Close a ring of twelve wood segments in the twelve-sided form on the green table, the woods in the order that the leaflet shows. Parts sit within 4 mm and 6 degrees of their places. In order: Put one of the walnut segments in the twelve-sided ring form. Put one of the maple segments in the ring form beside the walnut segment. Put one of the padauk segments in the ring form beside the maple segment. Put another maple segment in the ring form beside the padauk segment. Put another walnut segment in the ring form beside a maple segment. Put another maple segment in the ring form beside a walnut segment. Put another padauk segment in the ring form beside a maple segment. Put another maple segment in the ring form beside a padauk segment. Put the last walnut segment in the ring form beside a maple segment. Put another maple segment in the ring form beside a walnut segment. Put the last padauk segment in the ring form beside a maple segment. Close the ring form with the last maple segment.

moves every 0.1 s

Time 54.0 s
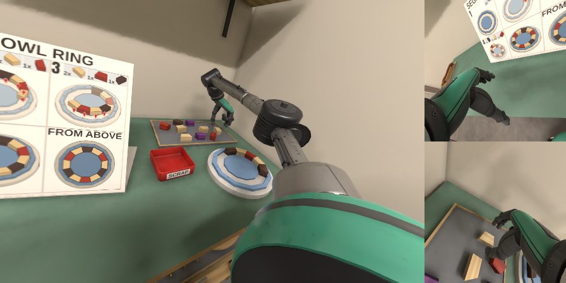C529 R522566413500600500593500536054t515512624i524582626m507581626r490541566l479539560e545526333 L419551241500600501578500438096t515512623i521394624m504394625r487393622l472396602e401549164 E448518

R501514501t500512500i500488500m500488500
R501513500t500511500i499488500m500488500
R500512499t500509500i499490500m500495500
R500509500t500503500i500495500m500495500e501498500
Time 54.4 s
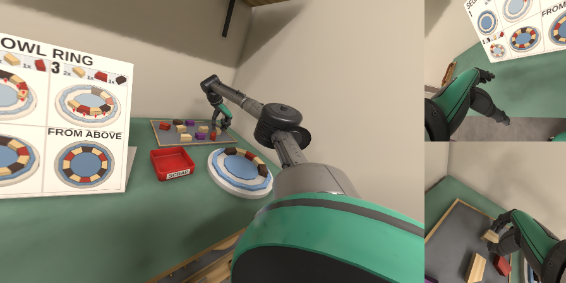C529 R522572414500600500593501537026t515526624i524567625m507567625r490541566l479539560e547528333 L419551241500600501578500438096t515512623i521394624m504394625r487393622l472396602e401549164 E448518

R500505500t500503500i500497500
Rt500502499i500499499m500498499
Rt501508498i499497499m499497499r500500498l500501498
R500498500t501513496i499494498m499494497r500500497l500500497
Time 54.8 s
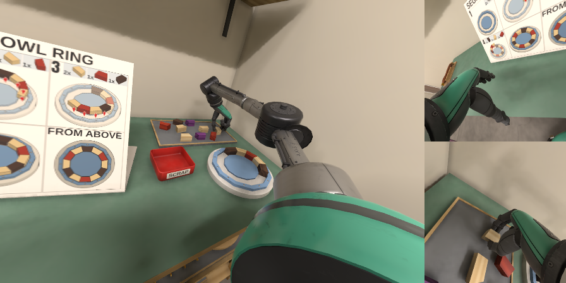C529 R522573414500600500593501537023t515527624i524565625m507565625r490541566l479539559e547527333 L419551241500600501578500438096t515512623i521394624m504394625r487393622l472396602e401549164 E448518

R500486500l501500497
R501473499500499500500t501513497i499493499m500493498r500500497l501500497
R504469491500493500500r499500497
R508473483500486500500i499493498l500500498
